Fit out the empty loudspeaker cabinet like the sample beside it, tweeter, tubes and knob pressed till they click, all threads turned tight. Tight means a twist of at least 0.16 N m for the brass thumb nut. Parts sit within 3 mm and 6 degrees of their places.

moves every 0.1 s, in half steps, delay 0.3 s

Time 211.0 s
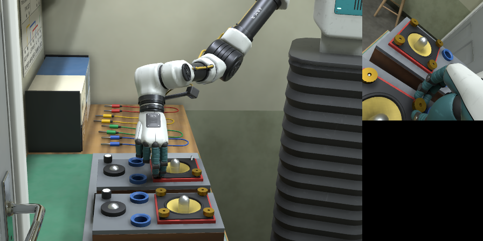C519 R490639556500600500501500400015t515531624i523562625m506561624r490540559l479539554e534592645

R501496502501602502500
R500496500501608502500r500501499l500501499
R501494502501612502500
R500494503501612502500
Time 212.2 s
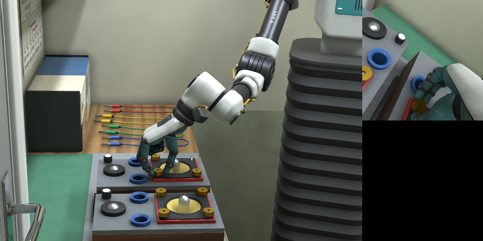C519 R490639556500600500401500484021t515528624i524564625m506564624r490541556l478540551e554596631

R504498499500400500500t501499500i500502500r500499505l501499504
R504498502499404498500i500502501m500501501
R504496502499406498500t500503500i500498501m500498501r500500506l500500505
R504496502499410498500t500505500m500496500
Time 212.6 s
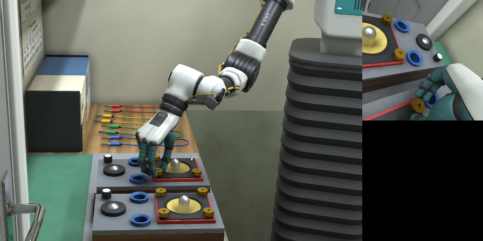C519 R490639556500600501441500419025t514526624i524566625m507567624r491540558l478540553e544599644

R501496502500412500500i500494500m500495500
R501496502499422498500t500504500i500495500m500495500
R506494501499456498500i500497499m500499499
R504494502500498500500t501508498i499496499m500497499r500500498l500500498
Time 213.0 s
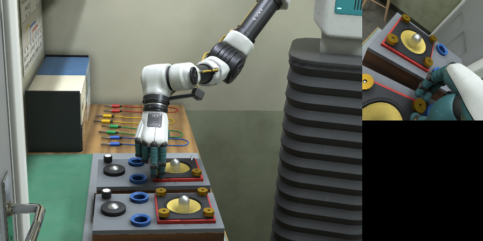C519 R490639556499600500505500400023t515528624i524566626m507566625r491540565l479539559e533592645

R502496503500542500500t501515495i499494497m499495497r500500497l501500497
R502496503500572500500t501517495i499493498m499494498
R504496502500586500500t501513496i499494498m500496498r499500497l501501497
R503496500498590501500i499493498m500495498r499500497
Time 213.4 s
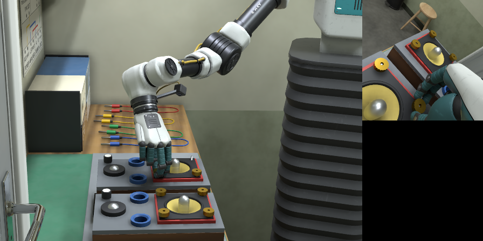C519 R490639556500600500532500405016t515531624i524562625m507562625r491541565l478539559e531588641

R502496499498592501500t502513496l500500498
R502496499500596500500r500500497l500500498
R500496500500600500500t503515495i498491497m500493498l500500498
R500496500500606500500
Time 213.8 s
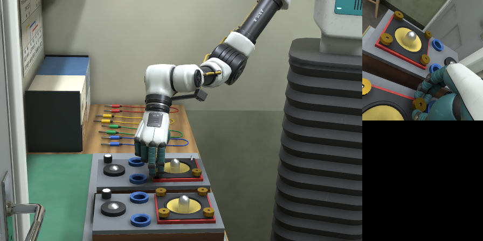C519 R490639556500600500471500404014t514532624i524562625m506562624r490540561l479540555e540597647

R500496500501608502500m500494498r500501497l500501498
R501496502501610502500
R501496502501604502500t502512496i499494498m500496498r500500499
R501494502501568502500t500504499i500498500m500499500r500499501l500499501
